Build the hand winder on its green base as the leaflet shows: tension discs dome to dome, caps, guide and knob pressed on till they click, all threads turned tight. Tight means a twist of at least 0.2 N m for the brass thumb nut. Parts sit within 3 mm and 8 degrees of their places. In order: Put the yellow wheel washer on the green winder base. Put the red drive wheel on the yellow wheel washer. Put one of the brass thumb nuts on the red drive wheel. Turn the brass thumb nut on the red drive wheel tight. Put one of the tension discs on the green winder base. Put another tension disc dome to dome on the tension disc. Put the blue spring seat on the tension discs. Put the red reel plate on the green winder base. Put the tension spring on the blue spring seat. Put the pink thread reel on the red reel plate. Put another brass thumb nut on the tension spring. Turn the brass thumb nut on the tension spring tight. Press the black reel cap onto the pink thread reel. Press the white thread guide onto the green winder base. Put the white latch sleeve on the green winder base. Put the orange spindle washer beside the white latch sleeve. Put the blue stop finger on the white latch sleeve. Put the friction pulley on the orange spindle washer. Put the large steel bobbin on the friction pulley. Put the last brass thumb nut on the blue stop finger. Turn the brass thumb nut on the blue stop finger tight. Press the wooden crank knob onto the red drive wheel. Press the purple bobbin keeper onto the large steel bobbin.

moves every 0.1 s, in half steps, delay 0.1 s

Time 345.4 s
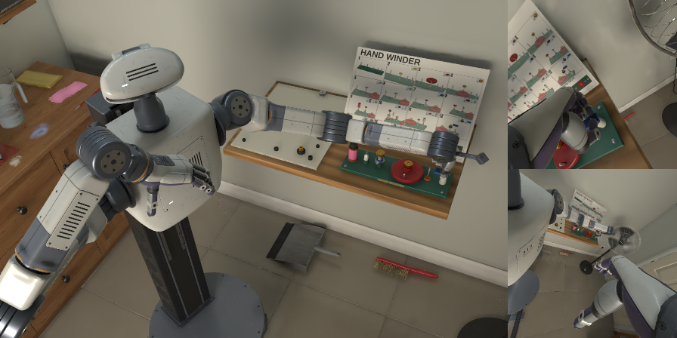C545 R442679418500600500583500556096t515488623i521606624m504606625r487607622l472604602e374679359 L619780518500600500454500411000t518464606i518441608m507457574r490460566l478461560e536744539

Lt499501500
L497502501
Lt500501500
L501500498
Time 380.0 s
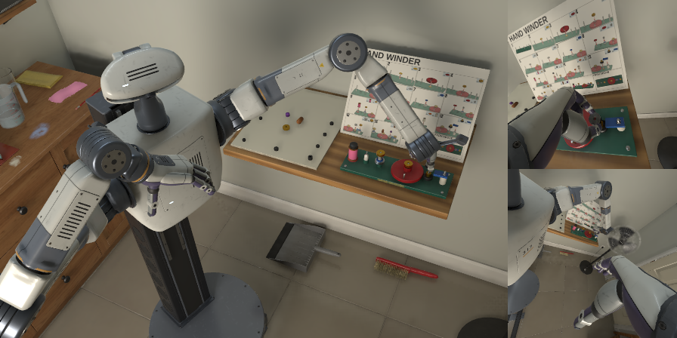C545 R442679418500600500583500556096t515488623i521606624m504606625r487607622l472604602e374679359 L608774523526597502492504400008t515469624i516436624m507455563r490457556l478458551e542674531

hold
hold
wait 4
L500498500
hold
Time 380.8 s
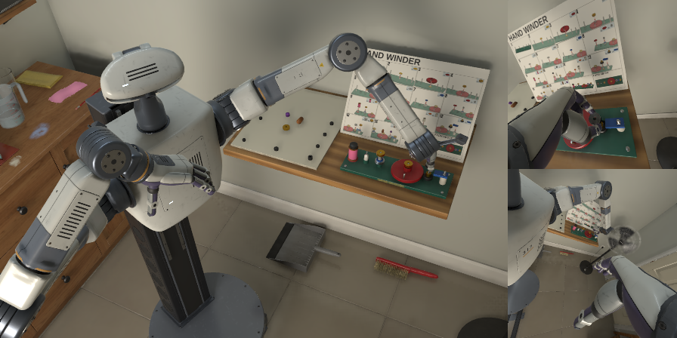C545 R442679418500600500583500556096t515488623i521606624m504606625r487607622l472604602e374679359 L608774524526597502492504400008t515469624i516436624m507455563r490457556l478458551e542674531

Lt502487496i501510497
hold
hold
L500500500499500493500
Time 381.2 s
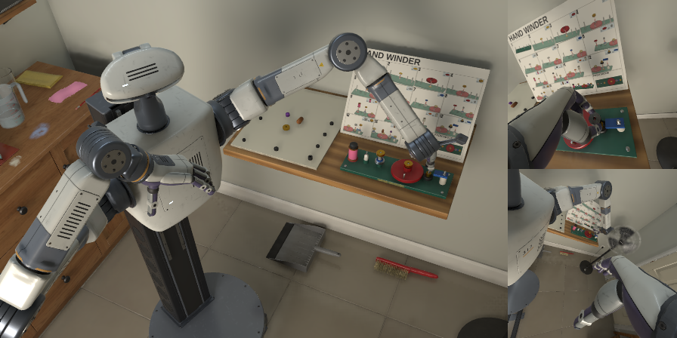C545 R442679418500600500583500556096t515488623i521606624m504606625r487607622l472604602e374679359 L608773524526597502492504400008t516469624i515436624m507455563r490457556l478458551e542674531

L497502501498500481500
L496504500497500479500
L497506501
L500508500500500496500
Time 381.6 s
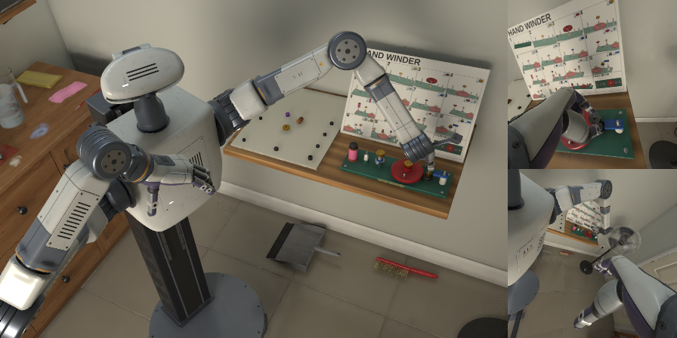C545 R442679418500600500583500556096t515488623i521606624m504606625r487607622l472604602e374679359 L608774524535594501492504400008t516469624i515436624m507455563r490457556l478458551e541672531

L502508501
L500508500
L500508500
L500510500
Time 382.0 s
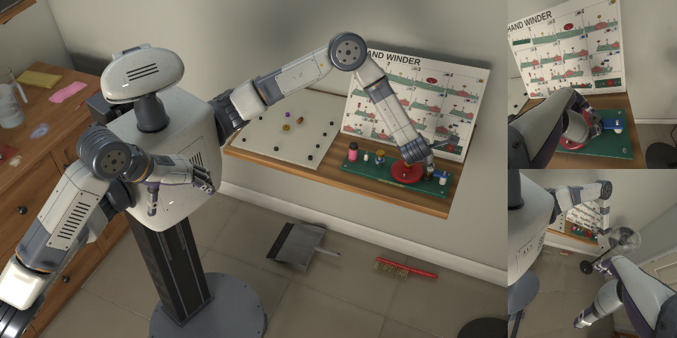C545 R442679418500600500583500556096t515488623i521606624m504606625r487607622l472604602e374679359 L608775524537593501492504400007t516468623i515437624m507455563r490457556l478458551e541673530

L500510500
L500512500
L500514500
L500514500t500489497i502511498
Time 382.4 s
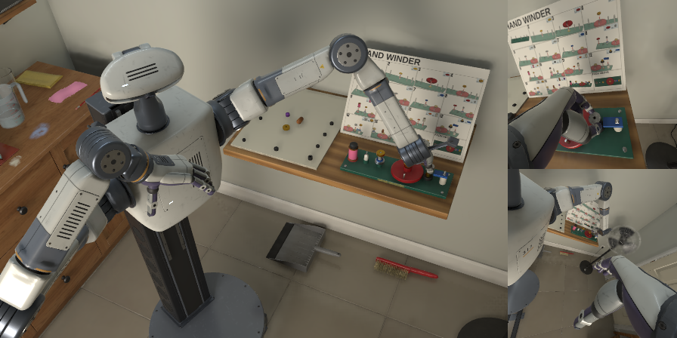C545 R442679418500600500583500556096t515488623i521606624m504606625r487607622l472604602e374679359 L608777524537593501492504400006t516467623i515437624m507455563r490457556l478458551e542674530

L500512500
L499512502
L499510502
L500506500t500491497i501508497
